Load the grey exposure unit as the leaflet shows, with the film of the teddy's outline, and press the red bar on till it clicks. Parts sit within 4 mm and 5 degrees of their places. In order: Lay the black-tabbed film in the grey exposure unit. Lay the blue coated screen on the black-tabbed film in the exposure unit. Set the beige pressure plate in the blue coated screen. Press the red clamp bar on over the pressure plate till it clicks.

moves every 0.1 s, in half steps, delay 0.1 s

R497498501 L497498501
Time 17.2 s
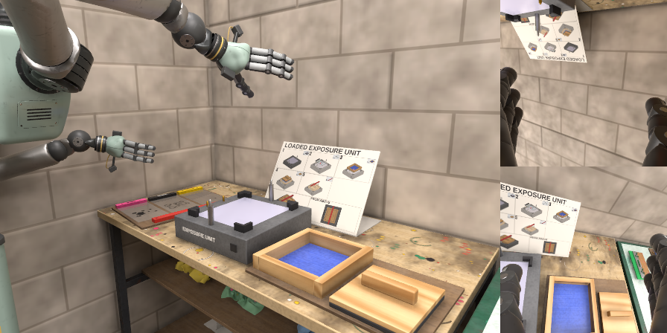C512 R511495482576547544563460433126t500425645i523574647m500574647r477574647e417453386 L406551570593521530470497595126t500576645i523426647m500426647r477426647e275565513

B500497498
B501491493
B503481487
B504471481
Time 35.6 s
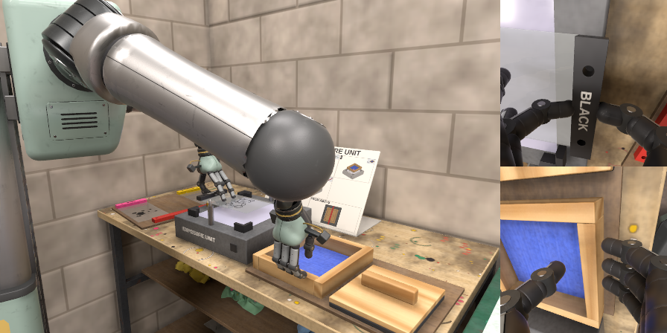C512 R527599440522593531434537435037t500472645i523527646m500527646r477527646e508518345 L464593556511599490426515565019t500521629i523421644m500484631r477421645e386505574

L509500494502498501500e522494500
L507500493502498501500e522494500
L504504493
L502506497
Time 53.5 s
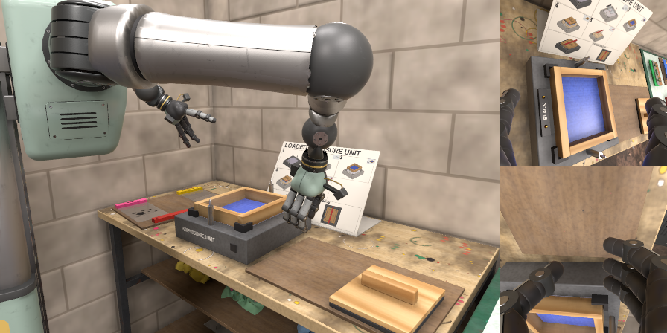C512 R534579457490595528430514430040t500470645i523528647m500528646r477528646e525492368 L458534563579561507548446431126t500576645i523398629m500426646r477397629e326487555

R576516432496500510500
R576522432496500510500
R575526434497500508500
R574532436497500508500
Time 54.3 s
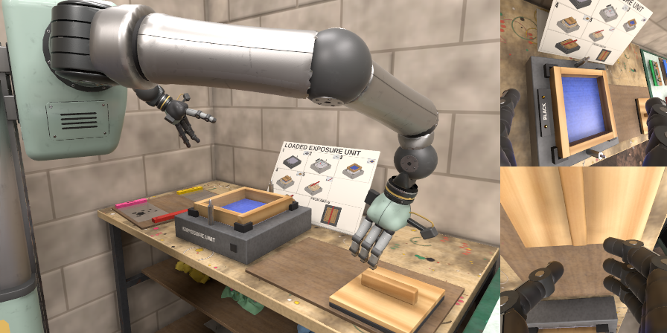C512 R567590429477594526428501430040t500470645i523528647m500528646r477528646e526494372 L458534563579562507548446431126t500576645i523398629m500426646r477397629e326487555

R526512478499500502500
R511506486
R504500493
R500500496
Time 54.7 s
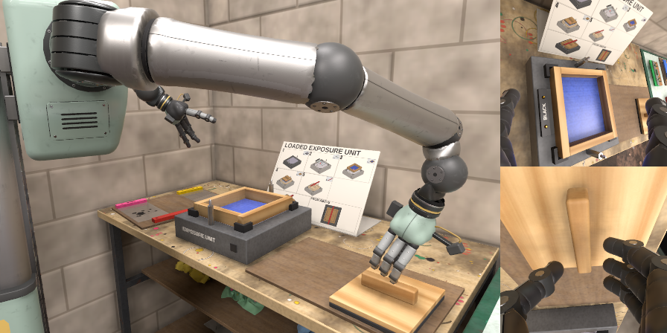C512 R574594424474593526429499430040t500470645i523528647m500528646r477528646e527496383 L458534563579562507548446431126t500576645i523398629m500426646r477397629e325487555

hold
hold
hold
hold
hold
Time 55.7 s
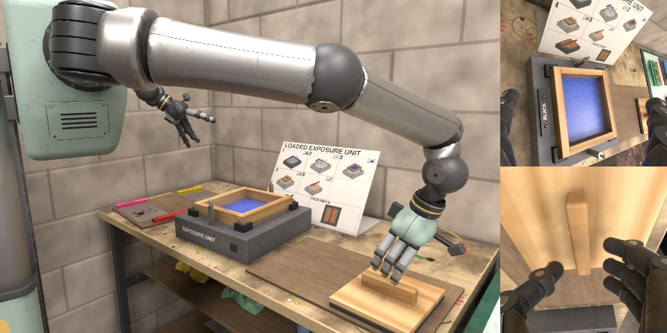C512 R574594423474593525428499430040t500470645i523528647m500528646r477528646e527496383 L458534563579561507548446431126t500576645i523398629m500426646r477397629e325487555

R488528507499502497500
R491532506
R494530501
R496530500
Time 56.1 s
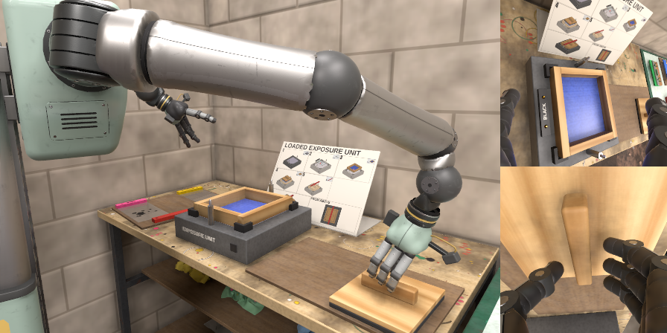C512 R573600425475594525428500431040t500470645i523528647m500528646r477528646e527499382 L458534563579562507548446431126t500576645i523398629m500426646r477397629e325487555

R497526498
hold
R498502499
hold
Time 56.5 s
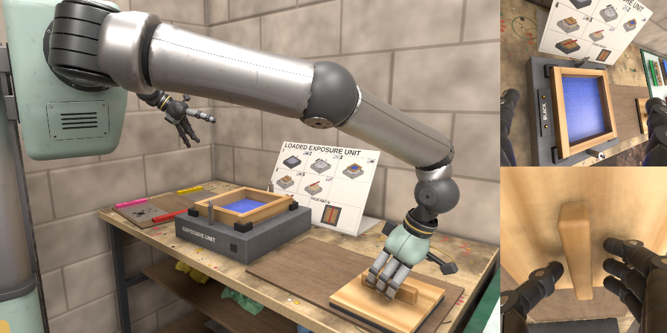C512 R572605425475594525428500431040t500470645i523528647m500528646r477528646e526502385 L458534563579562507548446431126t500576645i523398629m500426646r477397629e325487555

Rt500501500i500498500m500499500r500499500
Rt500505500i500494500m500495500r500495500
hold
Rt500505500i500494500m500495500r500495500
Rt500505500i500494500m500495500r500495500
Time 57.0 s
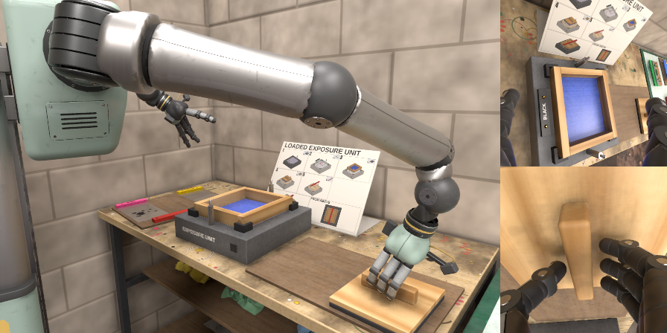C512 R572605425476594525428500431033t500473645i523524647m500524646r477524646e526502385 L458534563579561507548446431126t500576645i523398629m500426646r477397629e325487555

Rt500505500i500494500m500495500r500495500
Rt500505500i500494500m500495500r500495500
Rt500505500i500494500m500495500r500495500
Rt500502500i500494500m500495500r500495500
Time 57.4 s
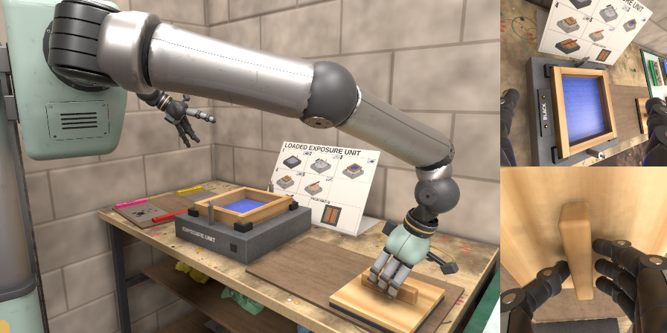C512 R572605425476594525428500431023t500478645i523517647m500519646r477519646e526502385 L458534563579561507548446431126t500576645i523398629m500426646r477397629e325487555

Rt500499500i500497500m500495500r500495500
Ri500499499m500495500r500495500
Rt500507498i500495498m500498499r500498499
Rt500519493i500490496m500493497r500493497
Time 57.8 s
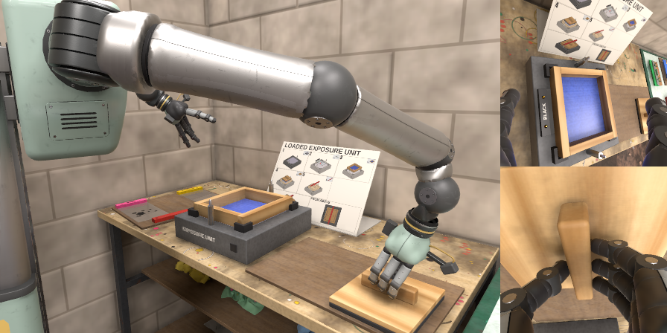C512 R572605424476594525428500431019t500478645i523515647m500515647r477515647e526502385 L458534563579561507548446431126t500576645i523398629m500426646r477397629e325487555

Rt500530486i500484494m500488494r500488494
Rt500531484i500483493m500485494r500485494
Ri500482493m500485494r500485494
R497498498
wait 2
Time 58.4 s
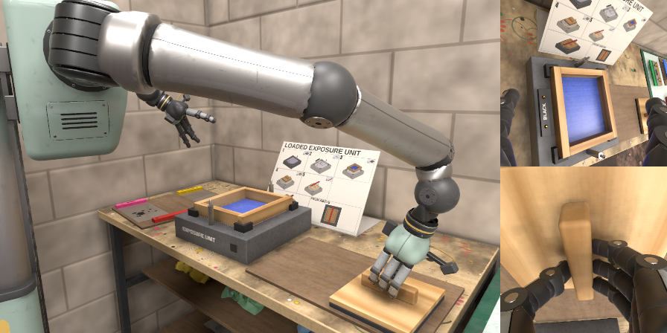C512 R572605425475594525428500431016t500481644i523514647m500515646r477515646e526502385 L458534563579562507548446431126t500576645i523398629m500426646r477397629e325487555

R497486498
R496472500
R489452514
R477440533
R463438555502498501500
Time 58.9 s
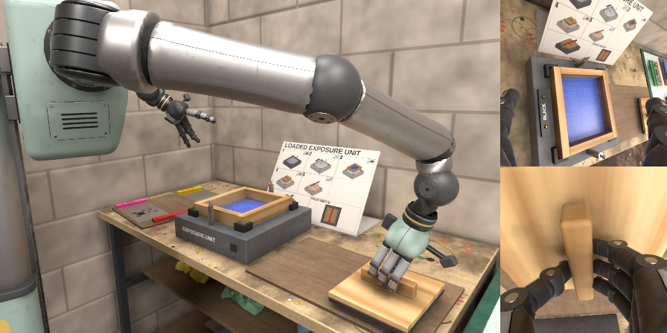C512 R572600426476594525428500431016t500481644i523514647m500515646r477515646e526499381 L458534563579562507548446431126t500576645i523398629m500426646r477397629e325487555

R448444574
R443448582499498502500
R445448583
R446450582500496500500
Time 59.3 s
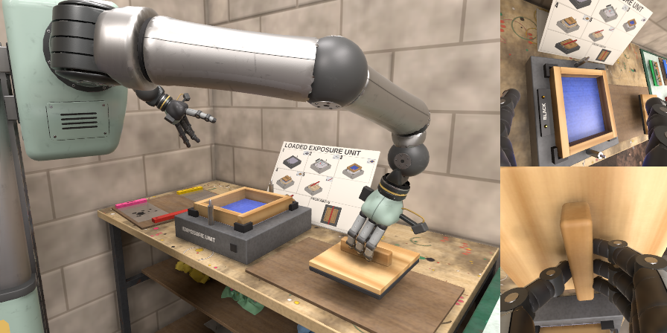C512 R562588441475594525429499430016t500481644i523515647m500515646r477515646e527494378 L458534563579561507548446431126t500576645i523398629m500426646r477397629e325487555

R443450582500496500500e506482535
R443454582e505478541
R443458585500498500500e504472550
R442464587e501478555
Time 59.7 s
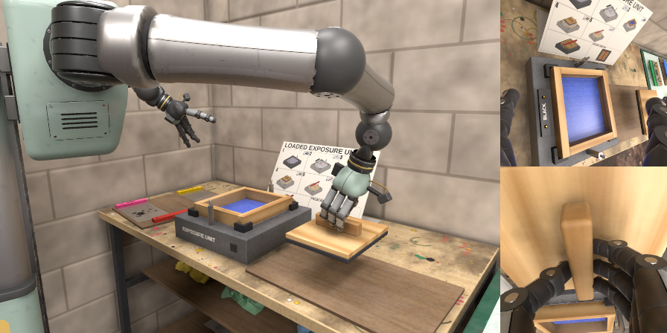C512 R551579459474594524430499429016t500481644i523515647m500515646r477515646e528490384 L458534563579562507548446431126t500576645i523398629m500426646r477397629e325487555

R442470587502496501500e497488560
R441478588t500528486m500484493r500484493e495496568
R441484588500498500500
R441486588500498500500
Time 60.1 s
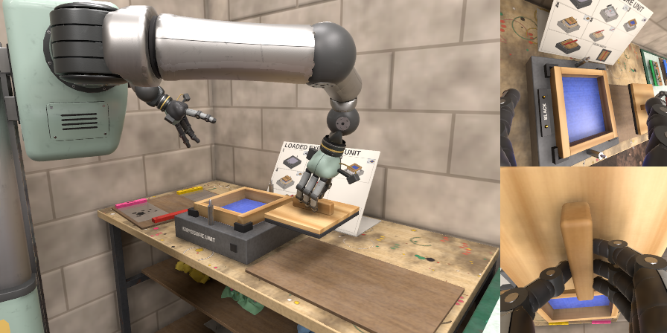C512 R540574476473594523432499427016t500481644i523515647m500515646r477515646e528487397 L458534563579562507548446431126t500576645i523398629m500426646r477397629e325487555

R440488587
R439488589502498501500
R436492585
R432496580501498498500
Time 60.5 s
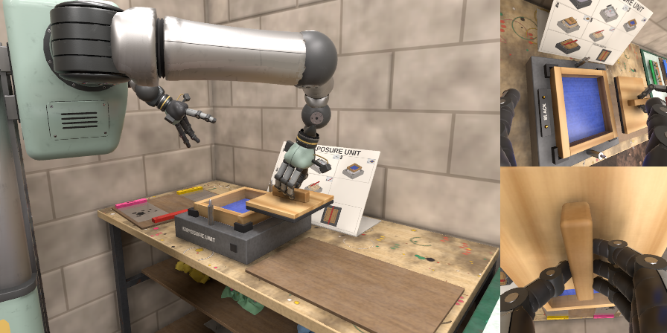C512 R526571499473594522433498426016t500481644i523514647m500515646r477515646e524488414 L458534563579562507548446431126t500576645i523398629m500426646r477397629e325487555

R427500577
R422502571
R418504569
R420506565
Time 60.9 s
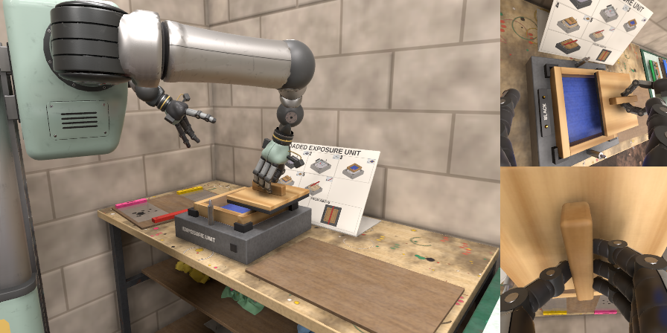C512 R510572517473594522434498425016t500481644i523514647m500515646r477515646e517489429 L458534563579562507548446431126t500576645i523398629m500426646r477397629e325487555

R426504560
R444502543
R465500525
R482498510
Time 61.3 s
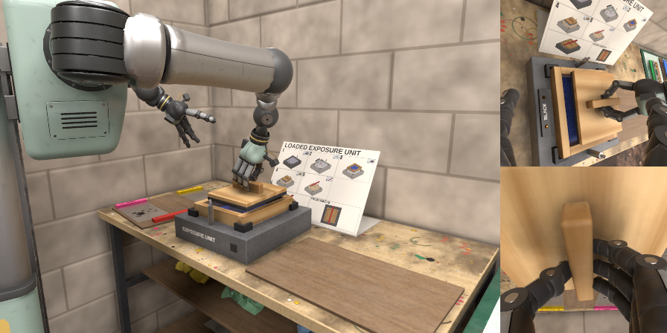C512 R495574530473594522433498425016t500481644i523515647m500515646r477515646e509491442 L458534563579561507548446431126t500576645i523398629m500426646r477397629e326487555

R492496502
hold
hold
hold
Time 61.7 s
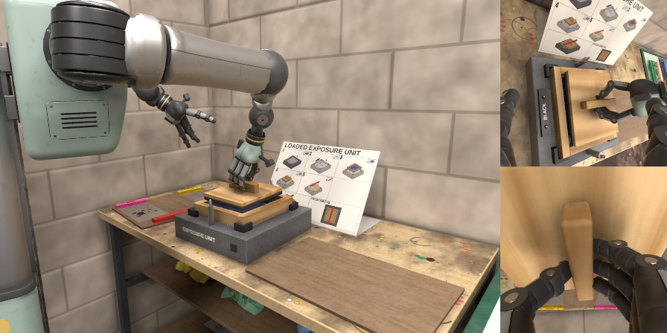C512 R493574532473594522433499425016t500481644i523515647m500515646r477515646e507491444 L458534563579562507548446431126t500576645i523398629m500426646r477397629e326487555

Lt500498500m500502500
R498500496497498501500 Lt500495500m500506500
R498504496 Lt500491500m500509500
R498506496497498501500 Lt500490500m500510500
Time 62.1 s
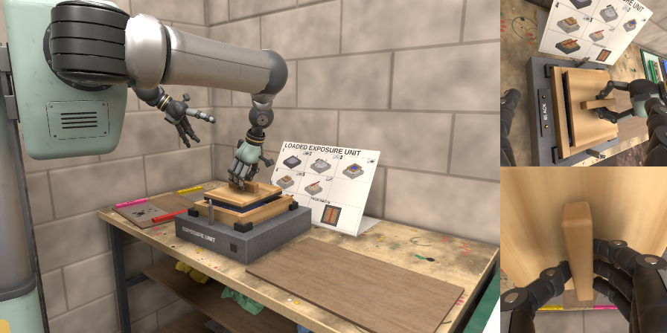C512 R493575532473594521434498425016t500481644i523515647m500515646r477515646e506491444 L458534563579561507548446431126t500574645i523398629m500429647r477397629e326487555

R500506496 Lt500489500m500510500
R499506497 Lt500491500m500511500
R498506496 Lt500493500m500511500
R499506494 Lt500494499m500512500
